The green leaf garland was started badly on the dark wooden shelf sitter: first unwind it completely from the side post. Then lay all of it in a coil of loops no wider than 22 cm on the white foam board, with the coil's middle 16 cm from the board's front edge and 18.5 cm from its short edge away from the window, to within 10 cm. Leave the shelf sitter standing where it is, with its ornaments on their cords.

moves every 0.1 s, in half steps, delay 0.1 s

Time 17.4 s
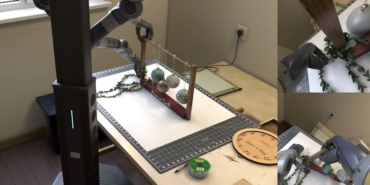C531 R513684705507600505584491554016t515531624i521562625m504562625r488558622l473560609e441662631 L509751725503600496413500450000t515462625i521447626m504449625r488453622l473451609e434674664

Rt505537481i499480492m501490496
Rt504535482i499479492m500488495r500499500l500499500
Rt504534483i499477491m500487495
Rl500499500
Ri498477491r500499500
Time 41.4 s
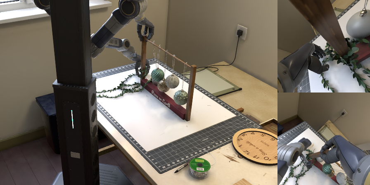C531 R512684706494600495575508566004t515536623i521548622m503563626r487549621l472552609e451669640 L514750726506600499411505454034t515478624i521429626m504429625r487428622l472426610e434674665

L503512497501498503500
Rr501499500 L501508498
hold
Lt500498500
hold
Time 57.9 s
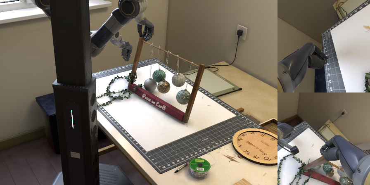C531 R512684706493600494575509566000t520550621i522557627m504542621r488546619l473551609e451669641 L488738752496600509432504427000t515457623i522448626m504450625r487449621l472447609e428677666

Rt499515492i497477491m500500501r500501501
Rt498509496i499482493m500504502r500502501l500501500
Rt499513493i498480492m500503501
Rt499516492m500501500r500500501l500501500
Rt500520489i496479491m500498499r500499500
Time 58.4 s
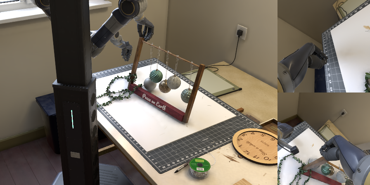C531 R512684706494600494575509566000t519548621i524555627m504544622r488548620l473552609e451669641 L488738752496600509432504427000t515457623i522448626m504450625r487449621l472447609e428677666

Rt500523487i495477490
Rt501526484i495475488m501497498r500498499
Rt503527483i498473487l500499500
hold
Rt502522486i498475489
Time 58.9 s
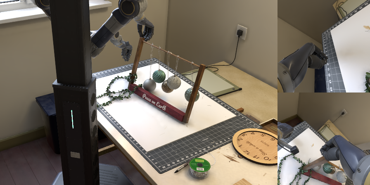C531 R512684706493600494575509566000t517550620i522556627m505543621r488546620l472551609e451669641 L488738752496600509432504427000t515457623i522448626m504450625r487449621l472447609e428677666

Rt502521488m499499500r500501500
Rt501514493i498480492m499501501l500501500
Rt500507497i499483494m499503502r500502501
Rr500502501
Rt501512495i500481493m500502501
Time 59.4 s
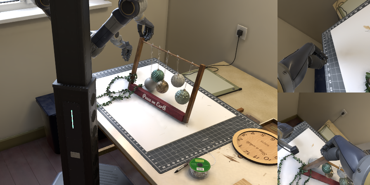C531 R512684706494600495575508566000t517549621i520557627m504543622r488548620l472552609e451669641 L488738752496600509432504427000t515457623i522448626m504450625r487449621l472447609e428677666

Rt501516492i499479492m501500500r500500499
Rt502520489i498477490m500499499r500499499
Rt502523487i498475489m500498499r500498499
Rt503526484i498473487m500497498r500499500l501499500
Rt503527483i496473487m500497498r500499500
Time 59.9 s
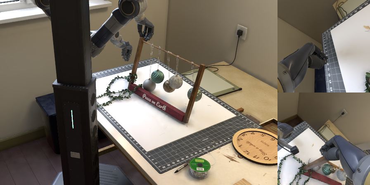C531 R512684706493600494575509566000t517550621i523555627m504543622r488547620l472552609e451669641 L488738752496600509432504427000t515457623i522448626m504450625r487449621l472447609e428677666

Rt502519488i497478490m500499499
Rt501511493i498483493m500501501r500501501l500501500
Rt504523485i498473488m501496499r500499500l500499500
Rt504525483i498473487m501497498l500500499
Rt503525484
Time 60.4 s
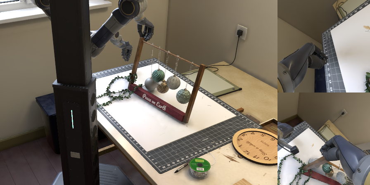C531 R512684706493600494575509566000t516550620i522555627m505543622r488547620l473551609e451669641 L488738752496600509432504427000t515457623i522448626m504450625r487449621l472447609e428677666

Rt503522487i497475489m500499499r500500499
Rt501515492i497478491m499499501r500500501l500501501
Rt500508497i497482494m499501503r500501501l500501501
Rt500507497i496484494m499502502r500502501
Ri497486494m500504501r500502500 Li500502499
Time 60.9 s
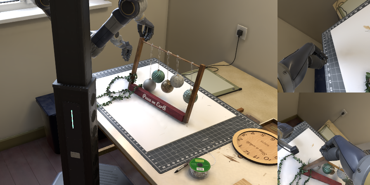C531 R512684706493600495575509566000t516550620i523554627m505541622r488546620l473552609e451669641 L488738752496600509432504427000t515457623i522448626m504450625r487449621l472447609e428677666

Rt501510496i499484494
Rt502516492i499480491m500502500
Rt502519490i497478491r500499500
Rt503522487i499475489m500499499r500499499
Rt504525484i501472487m500498499r500498499l500499500
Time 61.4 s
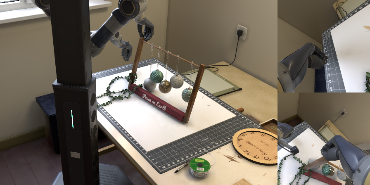C531 R512684706493600494575509566000t516550621i518557627m505542621r488548620l473552609e451669641 L488738752496600509432504427000t515456623i523447626m504450625r487449621l472447609e428677666

Rt504526484i498472487
Rt503518489i498477490m500500501r500500501 Li499503499
Rt504521488i497474489m501497500r500499500l500499500
Rt504522487i497473488
Rt502515492i497479491m500501500r500501500l500501500
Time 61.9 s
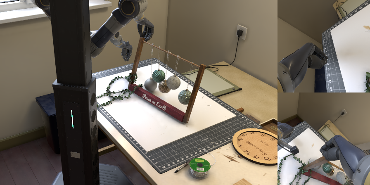C531 R512684706493600494575509566000t517551620i523555627m505542621r488546620l473551609e451669641 L488738752496600509432504427000t515456623i522447626m504450625r487449621l472447609e428677666

Rt500509496i497484494m499504502r500503501
Rt500508496i498485494m499506502
hold
Rt501511495i497482493m500504503r500500499
Rt502512493i498481492m500503502r500499500
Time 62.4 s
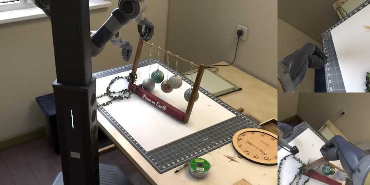C531 R512684706493600494575509566000t516551620i522556627m505541620r488549621l473552609e451669641 L488738752496600509432504427000t515456623i522447626m504450625r487449621l472447609e428677666

Rt502516491i498479491m500502502r500499500
Rt503519489i497477490m500501501r500499500
Rt503521487i494478490m500499500r500498499
Rt503519488i497478490r500499499
Rt501512493i499481493m499503502r500501500
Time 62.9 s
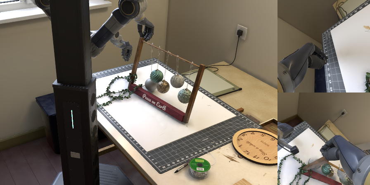C531 R512684706493600494575509566000t516552620i521556627m505541620r488547620l473552609e451669641 L488738752496600509432504427000t515456623i522447626m504450625r487449621l472447609e428677666

Rt502513492i498480492r500501500
Rt502510494i497483493r500501501
Rt500501500i494495498m500505503r500501501
Rt502504499i495495498m500503502
Rt503508497i496490495m500501501
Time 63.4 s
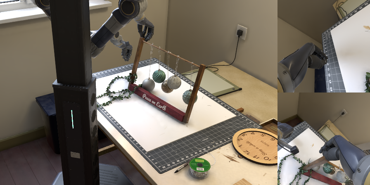C531 R512684706493600495575509566000t515555618i523547624m504543621r488548621l473552609e451669640 L488738752496600509432504427000t515456623i522447626m504450625r487449621l472447609e428677666

Rt503511494i497485493m500500501r500499499
hold
Rt503504498i499490496m500505504r500501500
Rt504507496i499488494m500504503r500501500
Rt504511494i499486493m500503503r500499500
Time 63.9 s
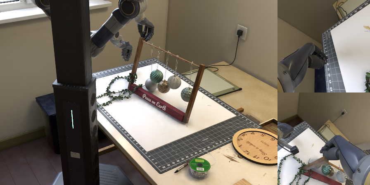C531 R512684706493600495575509566000t513555618i520549625m505540619r488548620l473552609e451669641 L488738752496600509432504427000t515456623i522447626m504450625r487449621l472447609e428677666

Rt505514491i499484492m500503502r500499500
Rt506518489i499483491m500502502r500499500
Rt506520486i498481490m500501501r500499499l500499499
Rt504515491i499485493m500502503r500499500
Rt503507495i499490496m499505504r500501500l500501500
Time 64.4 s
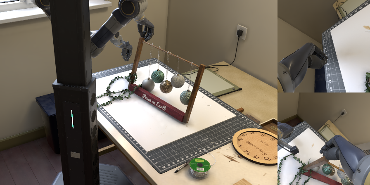C531 R512684706493600495575509566000t514556618i521548624m505540618r488547620l473551609e451669640 L488738752496600509432504427000t515456623i522447626m504450625r487449621l472447609e428677666

Rt501500499i501494498m499507505r500502501
Rt500492502i502498500m498510506r500503501
Rt499488503i500502501m498511506
Rt498488503r500502501l500501500
Rt500500499i498494498m499507504r500499500
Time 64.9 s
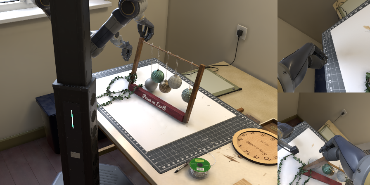C531 R512684706493600495575509566000t515554618i524549625m505540619r488549621l473552609e451669640 L488738752496600509432504427000t515456623i522447626m504450625r487449621l472447609e428677666

Rt502513493i496485494m499504503r500498499l500499500
Rt503521487i496481491m499501502r500496498l500499500
Rt504521487i498481490
Rt506517490i501482492m499504504l500499500
Rt506520487i500481490m499503503
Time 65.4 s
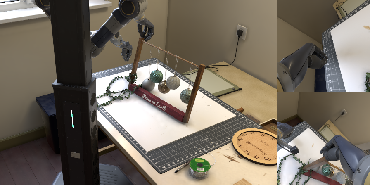C531 R512684706493600495575509566000t512555617i519548625m505539617r488547619l473552609e451669641 L488738752496600509432504427000t515456623i522447626m504450625r487449621l472447609e428677666

hold
Rt507521488i499480489m500502503
Rt507520488i499482490
hold
Rt504515491i499486494m499503503r500501501
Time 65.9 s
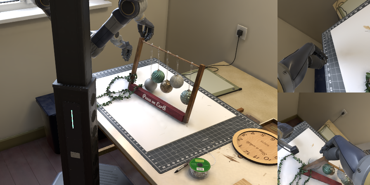C531 R512684706493600495575509566000t514556618i521547624m505540618r488546619l473551609e451669640 L488738752496600509432504427000t515456623i522447626m504450625r487449621l472447609e428677666

Rt502507495i500490496m499506504r500502501l500501500
Rt501500499i501494498m498508505r500503501
Rt501492502i502498500m498511506r500503501
Rt498487504i498503501m498511505l500501500
Rr500502501
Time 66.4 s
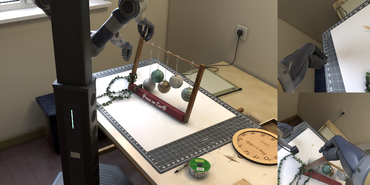C531 R512684706493600495575509566000t515555617i524549625m505541619r488549621l472552609e451669640 L488738752496600509432504427000t515456623i522447626m504450625r487449621l472447609e428677666

Rt499498501i498494498m498508505r500500501
Rt502511494i497487494m499504503r500498499l500499500
Rt504520488i496481490m499501502r501496498
Ri495484491
Ri496488493m500499500r500498499
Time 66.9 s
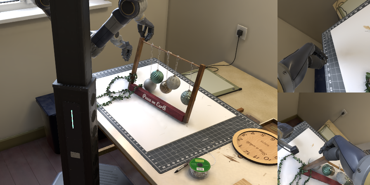C531 R512684706493600495575509566000t514558616i522544623m504542620r488548620l472552609e451669641 L488738752496600509432504427000t515456623i522447626m504450625r487449621l472447609e428677666

Rt505516490i499486492
Rt504510494i500489494m500501501
Rt503503499i501494496m499505504r500501501
Rt502496504i502498498m499507505r500502501l500501500
Rt500488508i502503500m498509506r500503502
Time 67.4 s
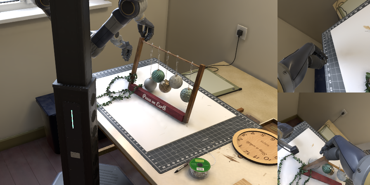C531 R512684706493600495575509566000t513559616i521544622m505541618r488547620l472551609e451669640 L488738752496600509432504427000t515456623i522447626m504450625r487449621l472447609e428677666

Rt498483509i501506502m498509505r500503501
Ri501505501
Rm499507503
Rt497483505
Ri501502501
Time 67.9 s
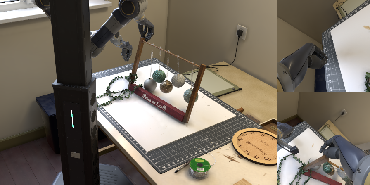C531 R512684706493600495575509566000t514558619i524548622m504545621r488550621l472552609e451669640 L488738752496600509432504427000t515456623i522447626m504450625r487449621l472447609e428677666

hold
Ri502502501
Rt496484505
Ri502503501
Rt497493502i500499500m499504502
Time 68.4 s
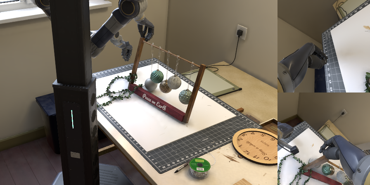C531 R512684706493600495575509566000t515557618i524547622m504545621r488550621l472552609e451669640 L488738752496600509432504427000t515456623i522447626m504450625r487449621l472447609e428677666

Rt500507495i498492497m500500501r500498499
Rt502518487i497486494m500497499r500496498l501499500
hold
Rt503515490i498489495
Ri501486493m501497499
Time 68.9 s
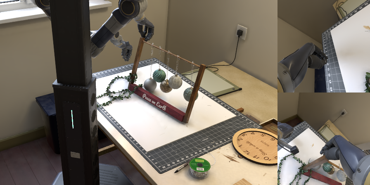C531 R512684706493600495575509566000t512560615i519544622m504543620r488547619l473552609e451669640 L488738752496600509432504427000t515456623i522447626m504450625r487449621l472447609e428677666

Rt505513492i502488493m501498500
Rt504506497i502493495m499502502r500501501
Rt502499502i503497497m499505503r500502501
Rt501491506i504502499m499507504r500503501l500501500
Rt500483509i505507501m498509505r500503501
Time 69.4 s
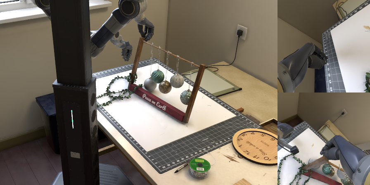C531 R512684706493600495575509566000t512560616i519543620m504542618r488547620l473551609e451669640 L488738752496600509432504427000t515456623i522447626m504450625r487449621l472447609e428677666

Rt498480509i502507501m498508504l499501500
Rr500502501
Rt497483507m499506503l500501500
Rt499493503i500499501m500503502r500499500
Rt501505496i499493499m500499501r500498499l501500500
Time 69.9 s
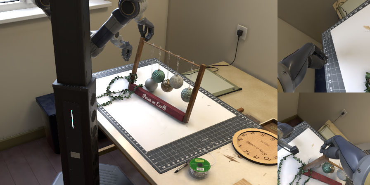C531 R512684706493600495575509566000t514558620i523547620m503546621r488551621l472553609e451669640 L488738752496600509432504427000t515456623i522447626m504450625r487449621l472447609e428677666

Rt502508493i498491498m500498500r500497499
Rt503513489i497489495m501496498r500497499
Rt504515488i497490495m501495497r500497499l500499500
Ri497490495
Rt506512491i500487494
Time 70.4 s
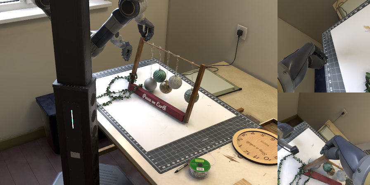C531 R512684706493600495575509566000t512562615i520544621m503545621r488547620l473553609e451669640 L488738752496600509432504427000t515456623i522447626m504450625r487449621l472447609e428677666

Rm501497500l500499500
hold
Rt505509495i500490495m501499501
Rt503502500i501495496m500501501r500501500
Rt502495504i502499498m500503502r500502501l500501500
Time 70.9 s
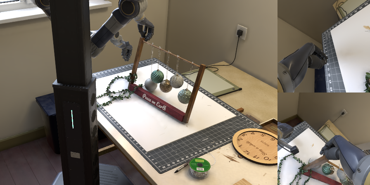C531 R512684706493600495575509566000t513561615i520543621m504543620r488546620l473551609e451669640 L488738752496600509432504427000t515456623i522447626m504450625r487449621l472447609e428677666

Rt500487508i502504500m499505503r500503501
Rt498481510i501508502m499506503r500503502
Rl500501500
hold
Rt497482505i501504501r500501500
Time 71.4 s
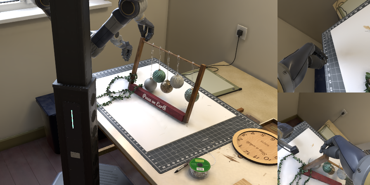C531 R512684706493600495575509566000t514559620i523547621m503546622r488550622l473552609e451669640 L488738752496600509432504427000t515456623i522447626m504450625r487449621l472447609e428677666

Rl500501500 Lt499499499
Rt497483506i502503502 L497484492490504494500t499505500i500496501m500494501r500494501l499495502
Rt498491503i501499501m500502501r500499499 L496472488484508487500t499521502i502481503m499485502r499480502l500486502
Rt500503497i499493499m500499500r500498499 L497480490488504491500t499533501i501474501m499466502r499469501l501473501
Rt499492502i499499501m500502502r500499500 Lt500530500i499476500m500475500r501476500l500477500
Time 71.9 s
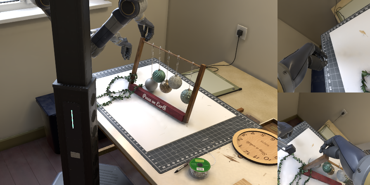C531 R512684706493600495575509566000t515558620i524547622m504546622r488550621l473553609e451669641 L488734750502600501429502429014t514467624i523437628m504441626r487437623l471438611e427677666

Rt503516488i497488495m501495498r500497499l500499500 Li498482498l500486500
Rt503517487i496489494m501495497 Li499491498m501493498r501493499l501490498
Rt504517488i498486493 Lt500502500
Rt506519486i501485493m500500501r501499499l500499500 Li500499499
Rt506517489i501488494m500501502
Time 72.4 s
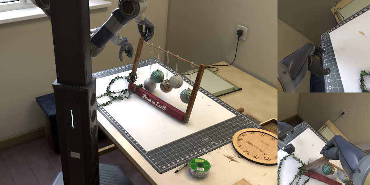C531 R512684706493600495575509566000t512558618i519544622m505541619r488547620l473552609e451669640 L488734750502600500430501429061t514492624i522415626m504417625r488416622l473414609e427677666

Rt504510495i501491495m499504503r500501500 L498490495495502496500t501499501i499501500
Rt503502500i502496497m499506504r499502501 L496472488484508487500i499501500
Rt502494504i503501498m498508504r499503501 L496460483477512482500
Rt501486507i504506500m498511505r500503502l500501500 L498456482474512479500
Rt499485507i502505501r500502501 L497456480472512478500
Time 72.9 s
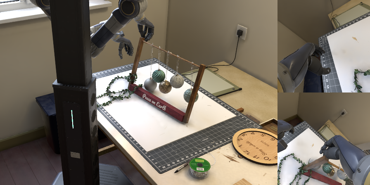C531 R512684706493600495575509566000t514558619i522545621m504543620r488549620l472552609e451669640 L488728747511599487426500433060t515491625i521416626m504416625r488415622l473413609e427676668

L497456480472512478500
Rt497485506 L497456480474512479500
Rt497484505i501503501 L498460478471510480500
Ri502503502 L501464475471506482500
Rt496484505 L504468469469504481500
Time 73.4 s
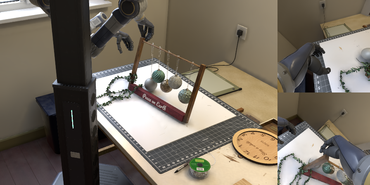C531 R512684706493600495575509566000t514558620i524548622m504545620r488550621l472553609e451669640 L488716740528587460419499442060t515491625i521416626m504416625r488415622l473413609e428674674

L505472465469500481500
Rt495483504i502503501l500501500 L507480462467496485500
Rt495484504 L509486456467494487500
L509488454468492488500
Rt495487504i501502501 L509492454468490488500
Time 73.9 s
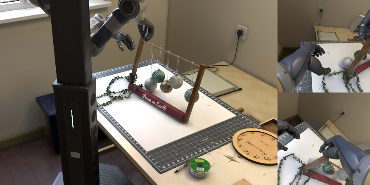C531 R512684706493600495575509566000t515556620i525549622m504545620r488550621l472554609e451669640 L491709730541566437420493440060t515491625i521416626m504416625r488415622l473413609e429673674

L509492454466490489500
Ri501502501 L510492452466490489500
Rt494487504 L512492453468490489500
Ri502502501 L512492453468490489500e501510466
L511492451468490488500
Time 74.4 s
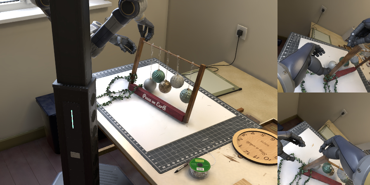C531 R512684706493600495575509566000t515556620i525549623m504545620r488550621l472554609e451669641 L494706717554539425425482437060t515491625i521416626m504416625r488415622l473413609e427677665

L514494449470492488500r500504500l500504500
L520498450477494493500t500491500i500504500m500503500
L523502453484496496500t500498500i500502500r500502500
L526504456491496496500t500492500i500504500m500503500r500501500
Rt494488503 L527506459t501478496i500513499m500508499
